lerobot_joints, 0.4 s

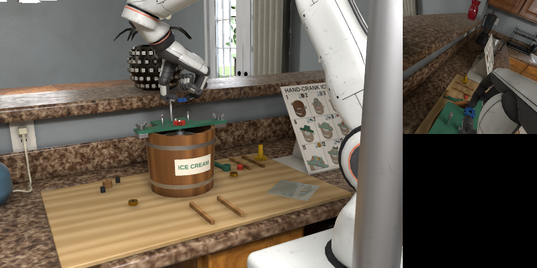R joints -21 21 83 -69 94 96, 686 80 253, 27 1 -96, 2 -100 -1, 10, tips 25 43 154, 25 86 156, 9 64 89, -14 60 79, -31 59 72. Torso joints 572. Base. Camera -346 516 430, 88 -42 -24, -44 -90 -3
{"j1.pos": -21.5, "j2.pos": 21.0, "j3.pos": 83.4, "j4.pos": -68.7, "j5.pos": 94.4, "j6.pos": 96.4, "grip.pos": 8, "thumb_x.pos": 24.7, "thumb_y.pos": 43.5, "thumb_z.pos": 154.1, "index_x.pos": 25.1, "index_y.pos": 86.4, "index_z.pos": 156.2, "middle_x.pos": 9.1, "middle_y.pos": 63.8, "middle_z.pos": 88.7, "ring_x.pos": -14.0, "ring_y.pos": 60.3, "ring_z.pos": 79.3, "little_x.pos": -30.9, "little_y.pos": 59.5, "little_z.pos": 72.1, "t1.pos": 571.8, "forward.pos": 0.0, "left.pos": 0.0, "turn_left.pos": 0.0}

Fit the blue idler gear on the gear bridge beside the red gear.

{"j1.pos": -23.0, "j2.pos": 30.7, "j3.pos": 71.0, "j4.pos": -74.4, "j5.pos": 113.1, "j6.pos": 100.3, "grip.pos": 0, "thumb_x.pos": 24.7, "thumb_y.pos": 50.1, "thumb_z.pos": 151.8, "index_x.pos": 26.1, "index_y.pos": 80.0, "index_z.pos": 153.7, "middle_x.pos": 9.1, "middle_y.pos": 63.9, "middle_z.pos": 88.6, "ring_x.pos": -14.2, "ring_y.pos": 60.7, "ring_z.pos": 78.9, "little_x.pos": -30.3, "little_y.pos": 59.4, "little_z.pos": 72.0, "t1.pos": 571.8, "forward.pos": -0.1, "left.pos": 0.0, "turn_left.pos": 0.0}
